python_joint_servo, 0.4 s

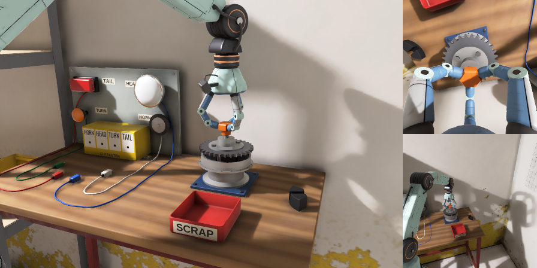R joints 15 30 77 3 63 -82, 541 -144 143, 0 0 -100, 40 92 0, 30, tips 0 -22 133, 21 12 132, -20 12 132. Torso joints 194. Camera -100 -648 365, 71 65 -28, 67 -74 -1
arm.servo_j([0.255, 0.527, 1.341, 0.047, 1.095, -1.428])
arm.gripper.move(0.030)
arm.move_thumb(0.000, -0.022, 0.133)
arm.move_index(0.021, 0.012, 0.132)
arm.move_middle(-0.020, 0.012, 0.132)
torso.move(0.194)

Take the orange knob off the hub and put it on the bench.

arm.servo_j([0.252, 0.525, 1.341, 0.043, 1.097, -2.372])
arm.gripper.move(0.016)
arm.move_thumb(0.000, -0.004, 0.119)
arm.move_index(-0.004, -0.002, 0.112)
arm.move_middle(0.003, -0.002, 0.113)
